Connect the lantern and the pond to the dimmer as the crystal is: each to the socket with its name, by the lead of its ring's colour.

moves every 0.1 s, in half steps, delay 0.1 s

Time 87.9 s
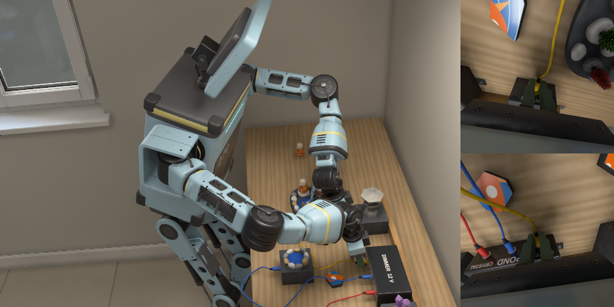C537 R570844552522597500499500600011e497761515 L570842598538592500500500600011e557750663

hold
R516502499 L522498500
R510502500 L528498499
R508502500 L529498501
R506502501
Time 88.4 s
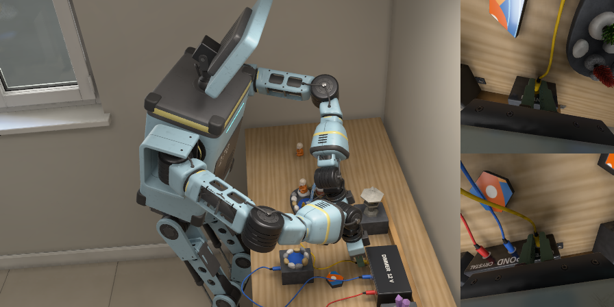C537 R570844552523597500499500600011e496761515 L572842598538593500500500600011e557750663

hold
L522498498
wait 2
R502502500 L516498499
R498502500 L510498498
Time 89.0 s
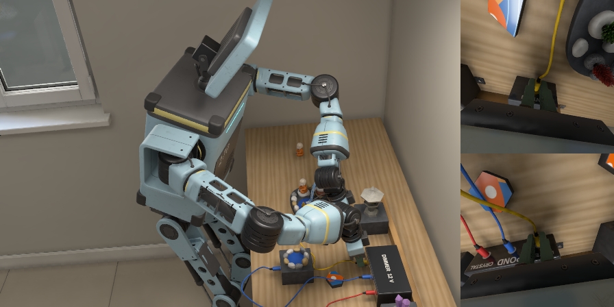C537 R570844552524597500499500600011e496761514 L572842598538593500500499600011e557750663

L504500499
L500500500
hold
hold
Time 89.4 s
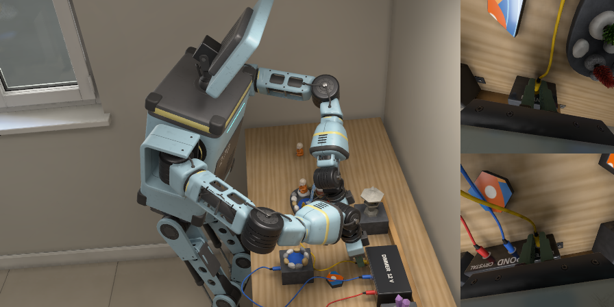C537 R570844552525597500499500600011e496761514 L572843598539592500500500600011e557750663

hold
R500500500500500500519 L502500500500500500519
hold
R502500500
hold
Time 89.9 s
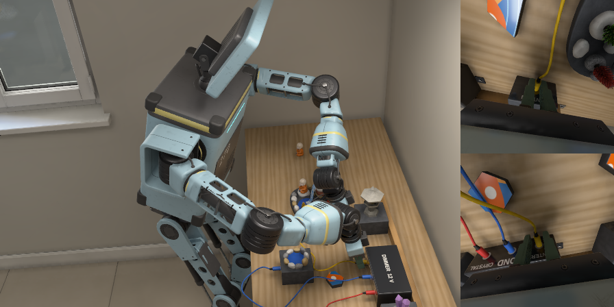C537 R570844552525597500499500600030e495761514 L572843598540592500500500600011e557750663

hold
hold
R500496500500500500505 L498496500500500500505
R496482501 L494482501
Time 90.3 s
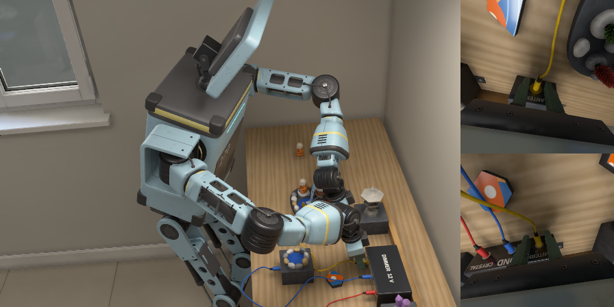C537 R570844552525597500499500600030e496761514 L572843598540592500500500600030e557750663

R492462500500500500510e496472489 L490464500500500500509e502470502
R487438498 L482440500e503454504
R484418499500500500505 L476422501500500500505e502446508
R480408500 L474410501e500440512
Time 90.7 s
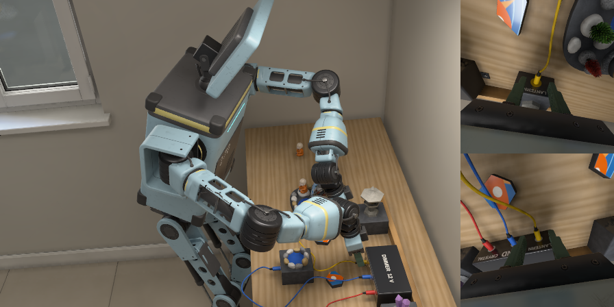C537 R569836551525597500499500600045e494756511 L570835598540592500500500600044e557744664

R480400500 L474402501
R476398501 L472400501
R478394500 L471396499
R477396498e479446484 L471398499e489434508
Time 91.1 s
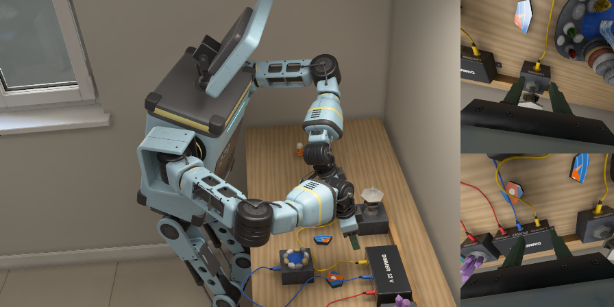C537 R564815552525597500499500600050e490745506 L564815598540592500500500600049e557731667

R478404500e481448487 L474404501502500500500
R482428500 L480428502
R490454500 L488456500
R496476501 L496478499
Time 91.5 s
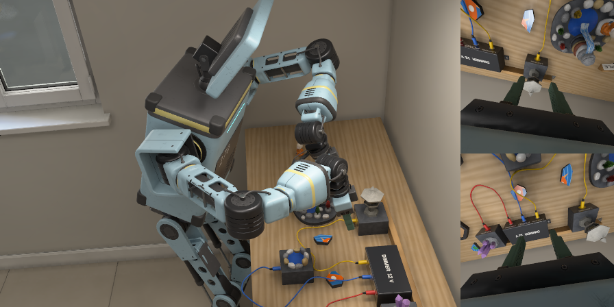C537 R559795551525597500499500600050e485735503 L558795598540592500500500600049e555719669

R500490500 L500490498
L500496500
hold
hold
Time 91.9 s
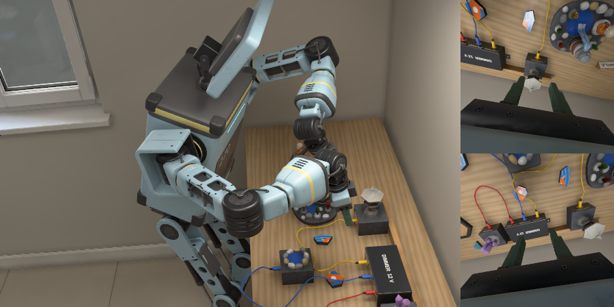C537 R559792551525597500499500600050e485734503 L558792598540592500499500600049e555718669

hold
R500500500
hold
hold
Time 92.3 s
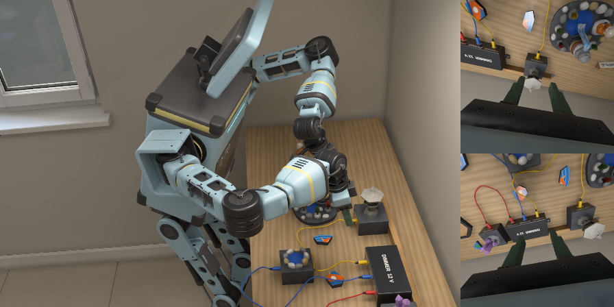C537 R559792551525597500499500600050e485734503 L558792598540592500499500600049e555718669

hold
hold
hold
hold
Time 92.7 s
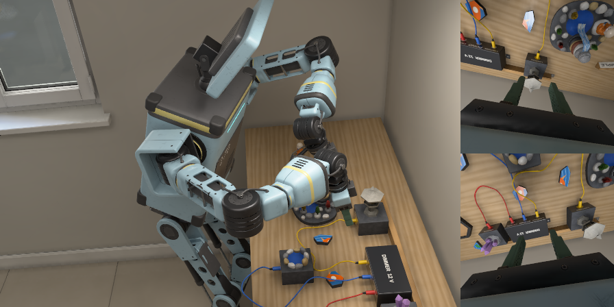C537 R559792551525597500499500600050e485734503 L558792598540592500499500600049e555718669

done
